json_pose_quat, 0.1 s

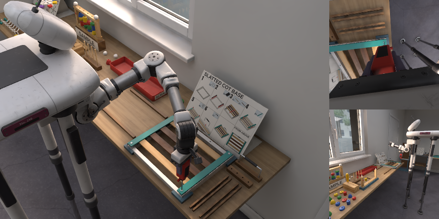R 453 -382 213, -1 -1 -100, -100 -9 1, 42. Base. Camera -157 -944 1310, 49 55 -68, 75 -66 0
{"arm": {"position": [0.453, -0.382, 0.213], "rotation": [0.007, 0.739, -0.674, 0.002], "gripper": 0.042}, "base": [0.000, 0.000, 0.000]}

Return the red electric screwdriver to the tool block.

{"arm": {"position": [0.453, -0.382, 0.218], "gripper": 0.032}}
